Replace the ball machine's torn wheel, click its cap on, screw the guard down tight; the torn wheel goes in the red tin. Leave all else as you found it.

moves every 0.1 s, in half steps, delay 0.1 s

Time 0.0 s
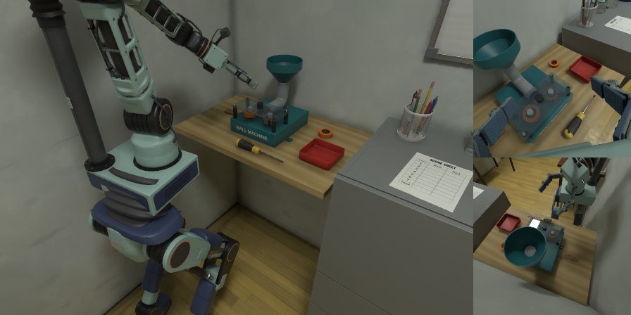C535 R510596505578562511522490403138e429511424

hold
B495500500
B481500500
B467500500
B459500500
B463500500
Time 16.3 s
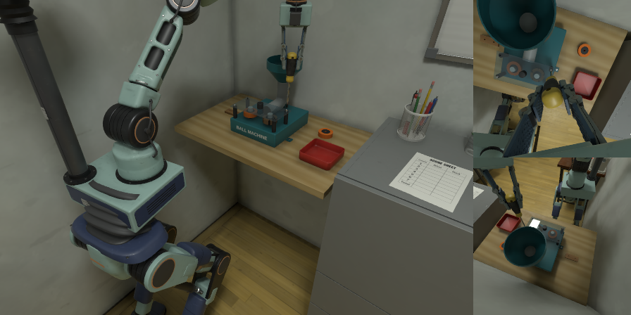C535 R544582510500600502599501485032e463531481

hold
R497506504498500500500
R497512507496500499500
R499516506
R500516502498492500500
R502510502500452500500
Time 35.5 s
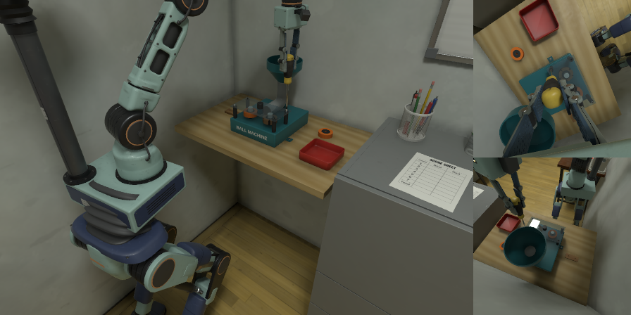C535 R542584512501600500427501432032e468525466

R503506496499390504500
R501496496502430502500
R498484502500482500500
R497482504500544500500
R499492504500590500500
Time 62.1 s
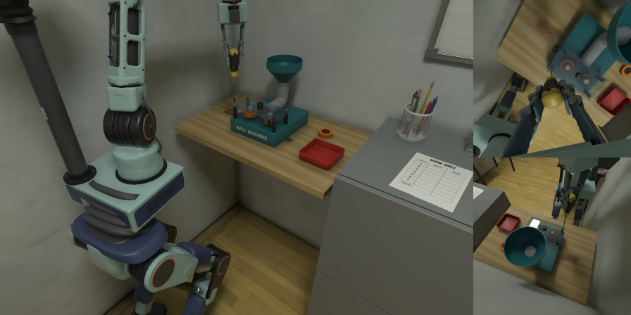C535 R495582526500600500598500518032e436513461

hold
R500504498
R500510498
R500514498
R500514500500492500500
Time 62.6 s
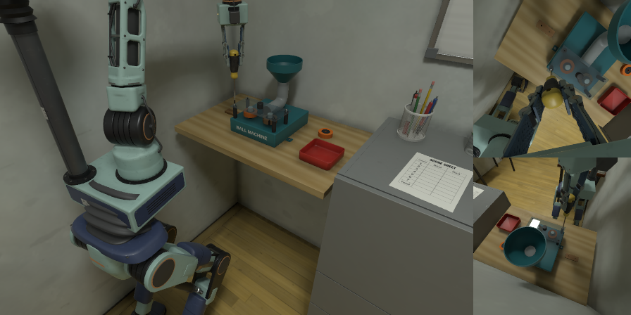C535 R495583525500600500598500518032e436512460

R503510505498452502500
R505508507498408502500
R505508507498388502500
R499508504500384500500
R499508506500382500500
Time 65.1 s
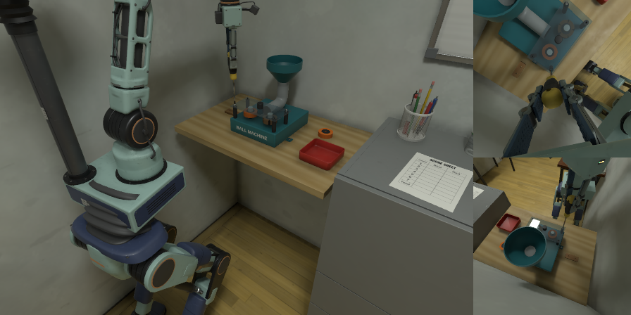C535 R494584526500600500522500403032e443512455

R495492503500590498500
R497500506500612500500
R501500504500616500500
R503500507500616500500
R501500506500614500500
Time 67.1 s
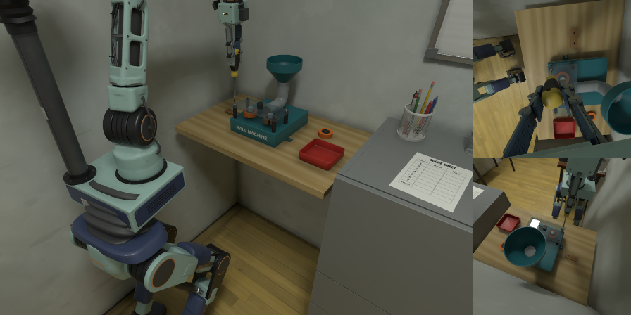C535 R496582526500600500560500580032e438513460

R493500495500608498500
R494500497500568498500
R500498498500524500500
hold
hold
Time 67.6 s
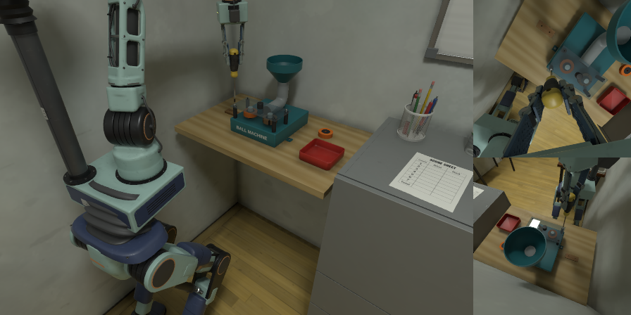C535 R496582525500600500598500518032e435513461

R500506500
R502512502498500500500
R500516502
R500516500500494500500
R502510500500452500500
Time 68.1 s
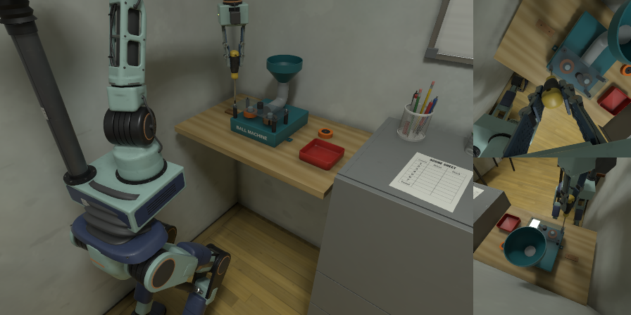C535 R496584526500600499598500518032e436513462

R504508503500408500500
R503508507498388500500
R502508509498382500500
R500508508498382500500
R501508506500382500500
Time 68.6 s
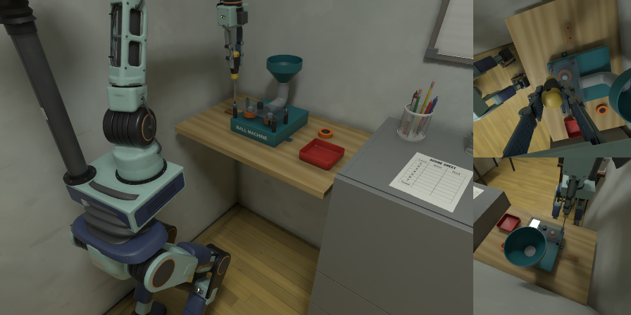C535 R496584527501600500558500581032e437513461

R501508506500382502500
R499508506500382502500
R495506505500382500500
R493506505500382500500
R493506503500380500500
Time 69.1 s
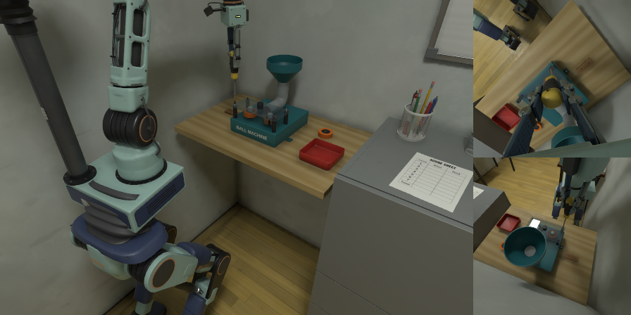C535 R496584528501600500455500589032e439513460

R496506501500382502500
R496506501500384502500
R496506499500382502500
R493506497500382500500
R493506497500382500500
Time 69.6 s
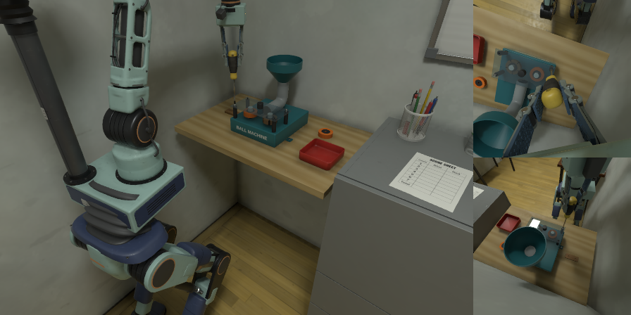C535 R494584528500600500400500501032e441513458

R496506497498384502500
R498506498498384502500
R499506494500384502500
R501506494500382502500
R503506496498380502500
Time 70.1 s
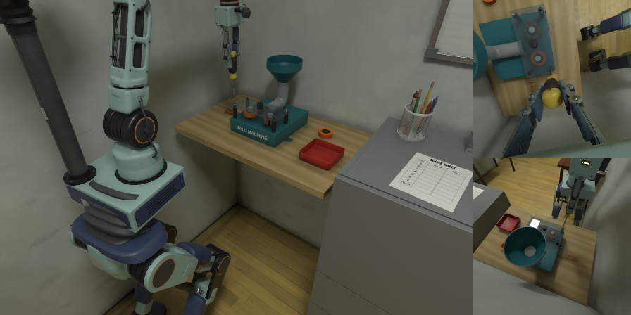C535 R493584527500600501452501412032e441512456

R501504496498390500500
R501492496500430500500
R500482498500482500500
R500482502500544500500
R497492506500590500500
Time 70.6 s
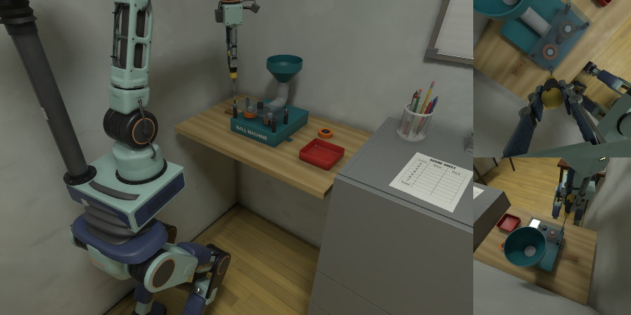C535 R494582526500600500522500402032e442512455

R497500506500610500500
R499500506500616500500
R503500507500616500500
R503500505500618500500
R501500504500616498500
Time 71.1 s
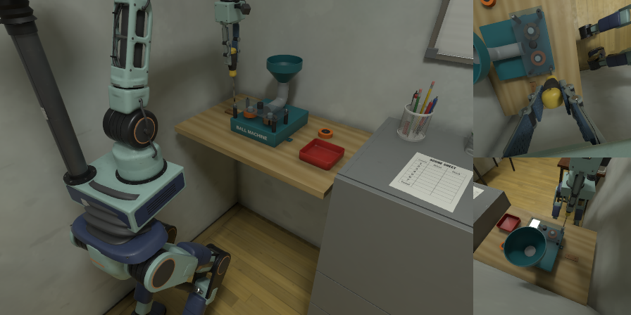C535 R494581527499600500432500427032e442512457

R501500504500614498500
R506500503500616500500
R506500501502616500500e492502513
R508500501500616500500
R506500499500616500500
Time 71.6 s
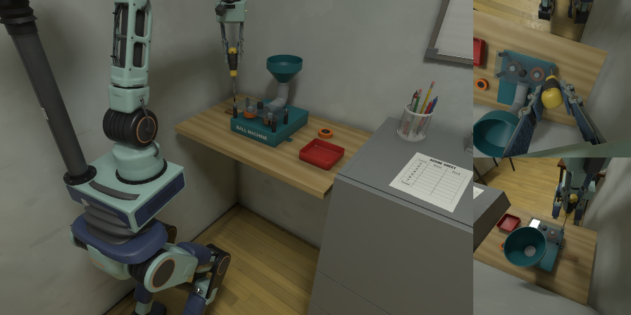C535 R495582528500600500403500526032e440513459

R505500497500616498500
R503498496500616498500
R505498495500616500500
R505502497500616500500
R503500494500616500500
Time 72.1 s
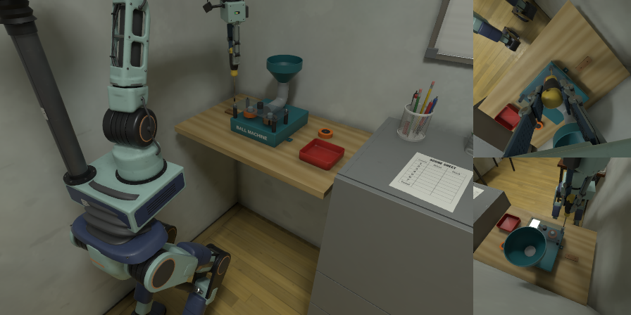C535 R496581528500600500478500598032e439513461

R501500494500616500500
R501500494500616500500
R495500493500618498500
R493500495500616498500
R499500496500608500500
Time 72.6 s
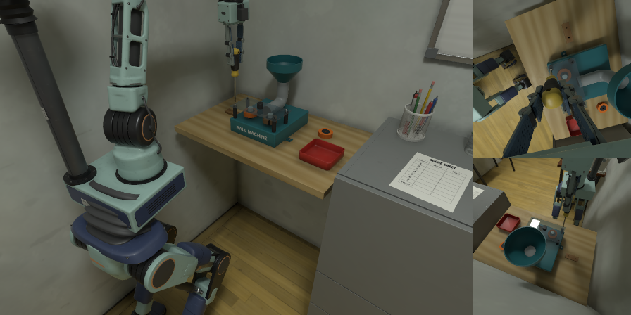C535 R496582526500600500576500564032e437513461

R500500498500568500500
R500500500500526500500
hold
hold
R500504498
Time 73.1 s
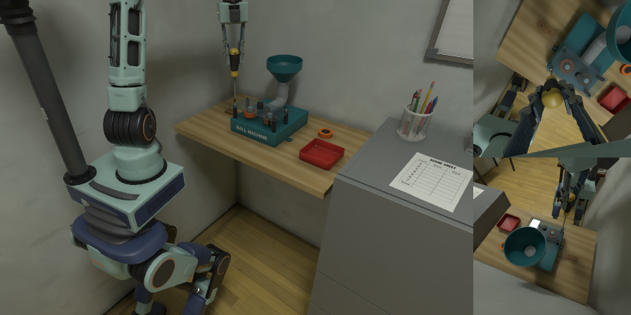C535 R496582526500600500598500518032e436513461

R498508498
R500514500
R500516500500492500500
R502510502500452500500
R504506503500410500500
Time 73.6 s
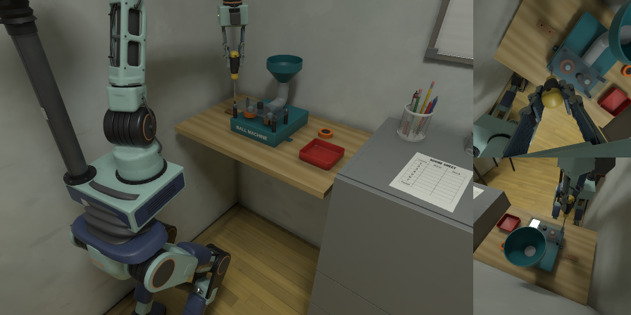C535 R496584526500600500598500520032e436513461

R504506503500390500500
R501506504500386500500
R500506508498384500500
R499506508498384500500
R501506506500384502500
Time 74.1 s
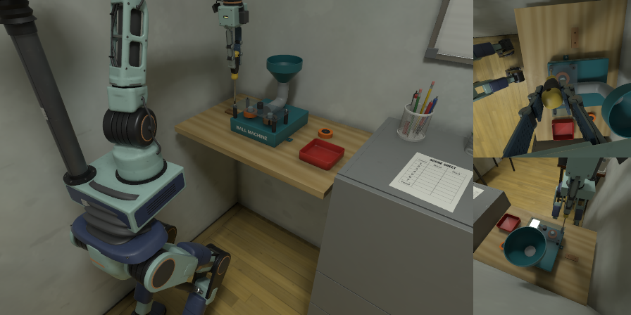C535 R496584527501600500540500592032e438513460

R499506506500384502500
R499506504500384502500
R493506503500384500500
R494506501500382500500
R491506502498382500500
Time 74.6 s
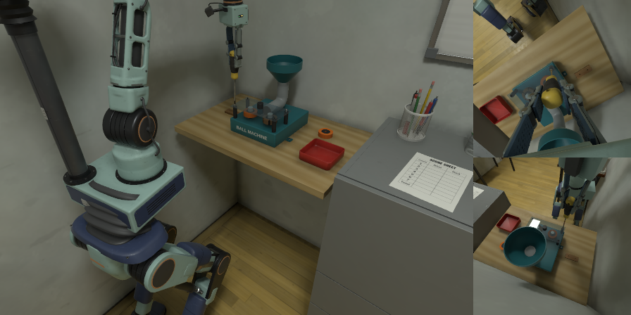C535 R496584528500600501439500579032e440513459

R495506503498384502500
R494506501498386502500
R494506497500384502500
R495506495500382502500
R496506497498384502500
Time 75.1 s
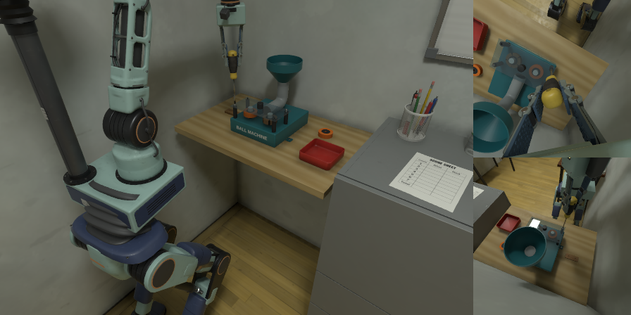C535 R494584528501600501401501484032e441512457

R498506498498390502500
R497506495500432500500
R498506498500474500500
R498506500
hold
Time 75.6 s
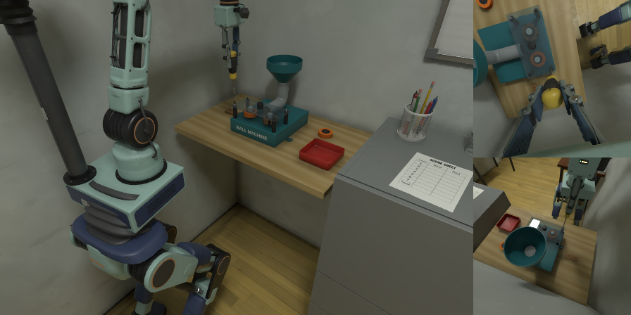C535 R493584527500600501437501422032e441512456

R500504500
R500494500
R500484500
R500472500
R501468496
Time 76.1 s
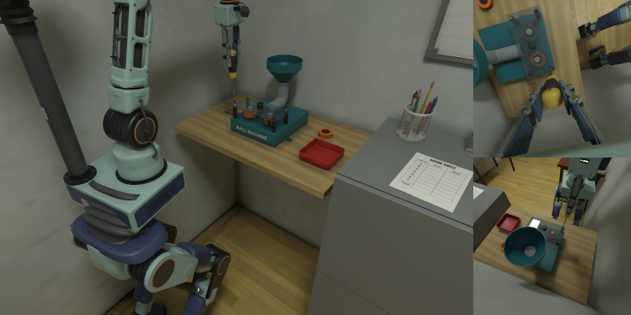C535 R494583527500600500437500422032e442512456

R509482483496498497500
R518498467493498493500
R528512448490500488500
R533518435487500483500
R534524429485498481500
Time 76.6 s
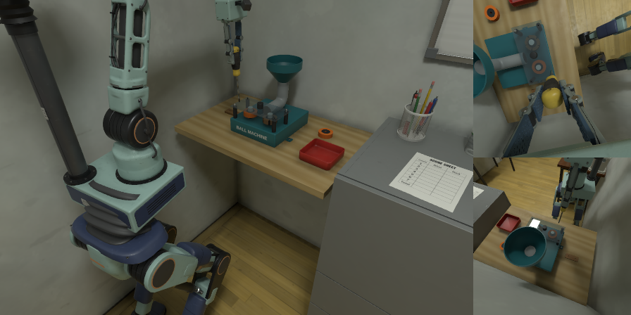C535 R497580520505600496438500422032e440511453

R537530434483498483500
R537538432485500483500
R539546432485500483500
R535552433485500483500
R535560433485500483500
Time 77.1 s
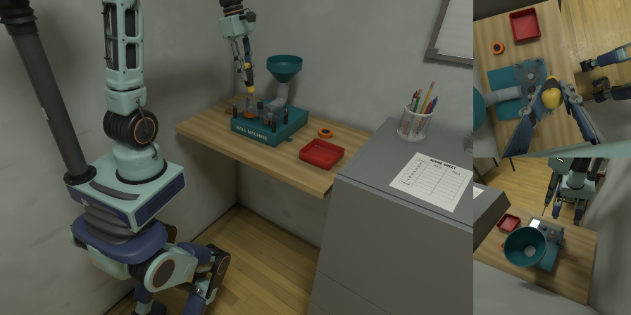C535 R507589502522596483438500421032e437510447

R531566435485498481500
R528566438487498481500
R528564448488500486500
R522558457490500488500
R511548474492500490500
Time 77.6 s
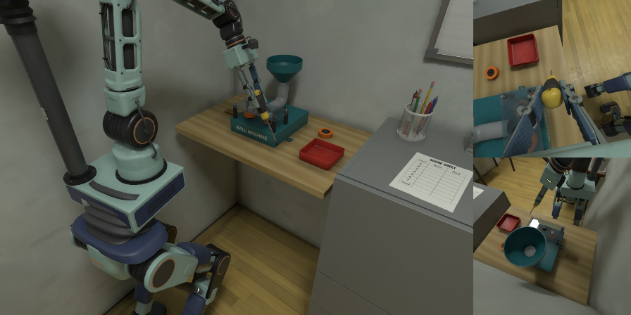C535 R516607485537588471439499421032e436509446

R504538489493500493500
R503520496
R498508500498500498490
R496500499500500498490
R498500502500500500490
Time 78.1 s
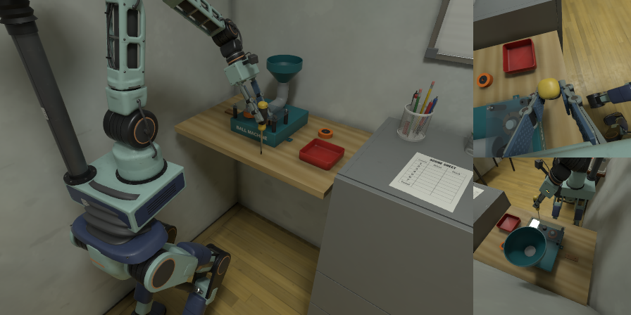C535 R518615481542585467439499421030e438510449

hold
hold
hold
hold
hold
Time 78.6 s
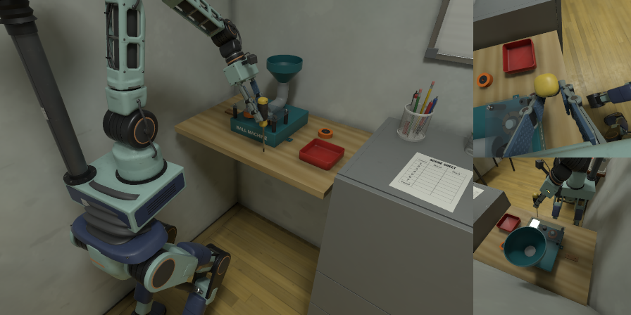C535 R518615481542585467439499421030e438510449

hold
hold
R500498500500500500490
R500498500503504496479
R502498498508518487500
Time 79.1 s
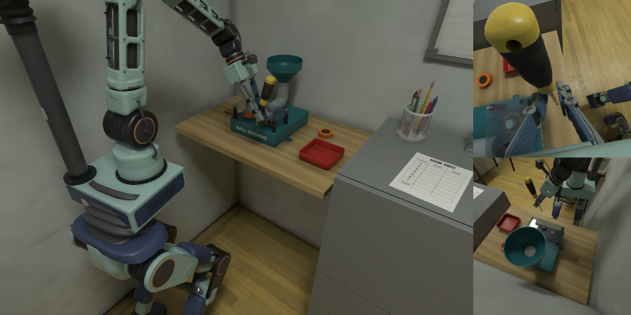C535 R517615481542585467439499421020e438510449

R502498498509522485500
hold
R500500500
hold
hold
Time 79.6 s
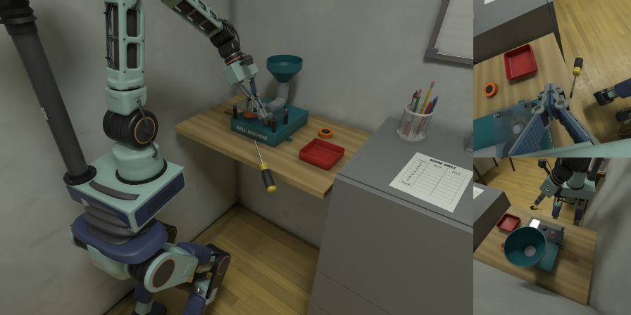C535 R518615481544583466431507428000e438510449

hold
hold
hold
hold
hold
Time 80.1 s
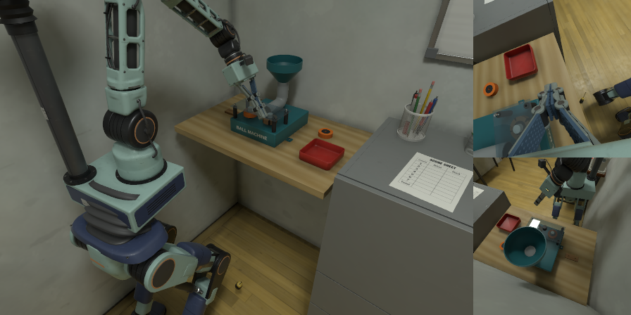C535 R518615481544583466431507428000e438510449

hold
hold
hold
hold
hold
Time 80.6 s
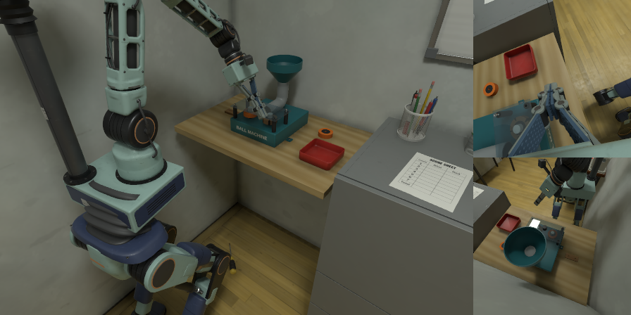C535 R518615481544583466431507428000e438510449

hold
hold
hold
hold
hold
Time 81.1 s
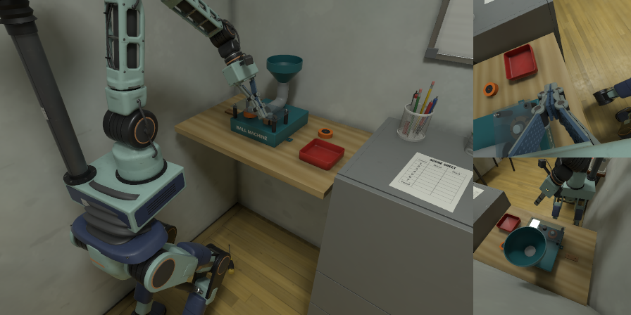C535 R518615481544583466431507428000e438510449

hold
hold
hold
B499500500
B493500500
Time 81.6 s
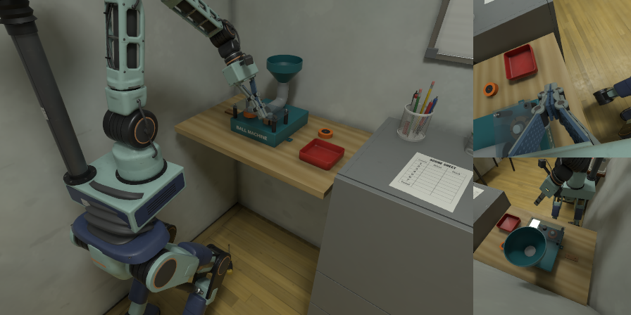C535 R518615481544583466431507428000e438510449

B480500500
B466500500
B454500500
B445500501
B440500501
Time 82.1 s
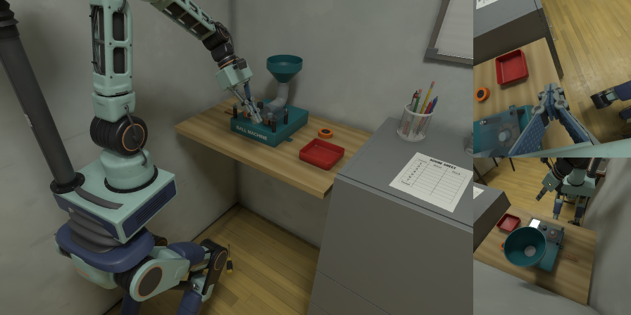C535 R511615470544583466431507428000e431510438

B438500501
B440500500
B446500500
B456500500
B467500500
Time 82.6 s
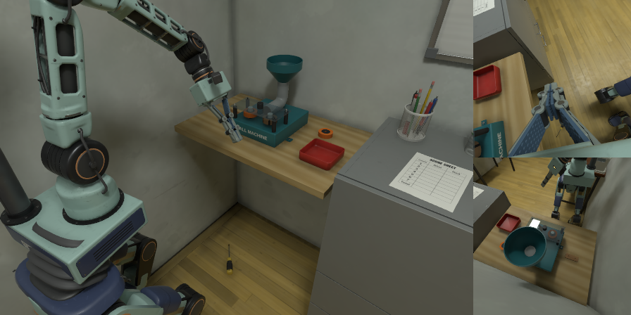C535 R495615442544583466431507428000e415510410

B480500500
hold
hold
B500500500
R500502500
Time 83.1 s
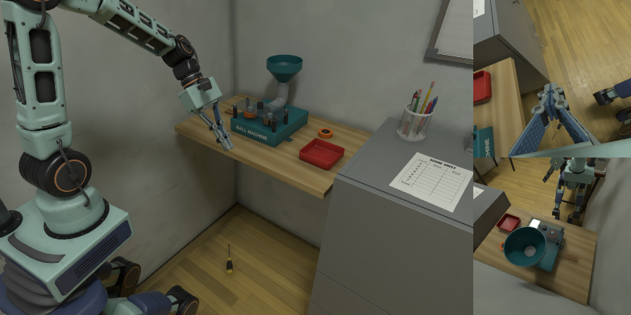C535 R490615434544583466431507428000e410510402

R498510498e500510500
R500522500e498522498
R500530500e498532498
R500536500e498538498
R500544500e500542500
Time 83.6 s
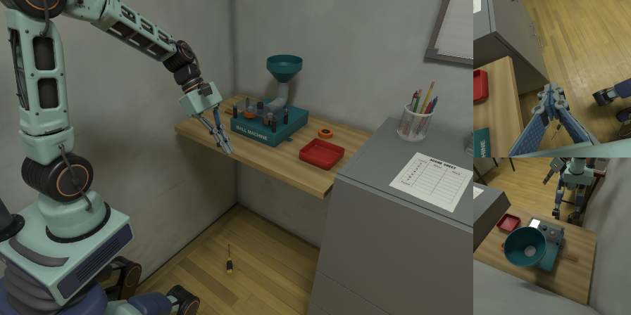C535 R490619434544583466431507428000e410514402

R500552500e503544505
R500550500e501542504
R500544500e500542500
R500544500e500542500
R500544500e500542500
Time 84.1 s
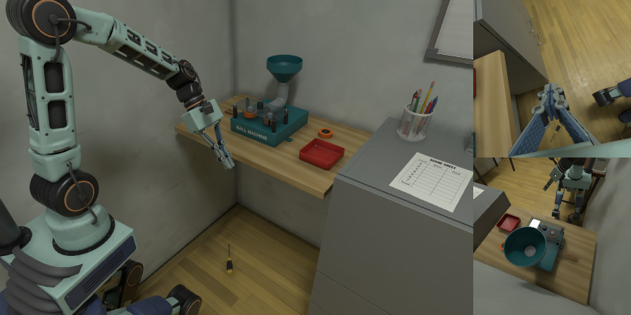C535 R490632434544583466431507428000e410526402

R500540500e500542498
R500540500e498540498
R500540500e498540500
R500542500e500540500
R500540500e500540498
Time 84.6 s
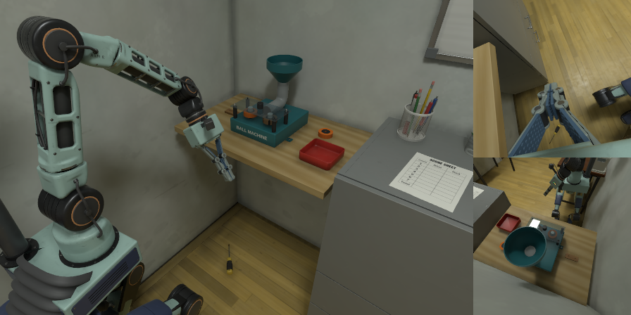C535 R490643434544583466431507428000e410537402

R500540500e500540500
R500540500e498540500
R500540500e500540500
R500538500e500540498
R500538500e500540498
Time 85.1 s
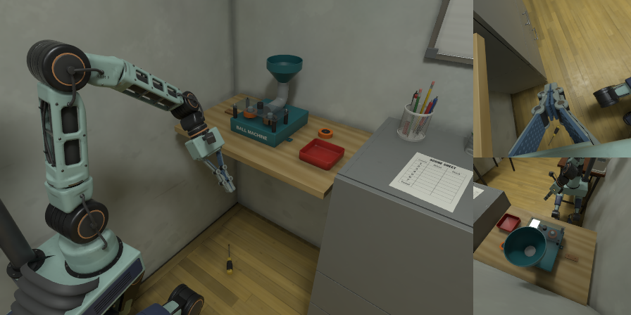C535 R490654434544583466431507428000e410548402

R500540500e498540500
R500540500e498540500
R500540500e500542500
R500542500e500542498
R500542502e500542500
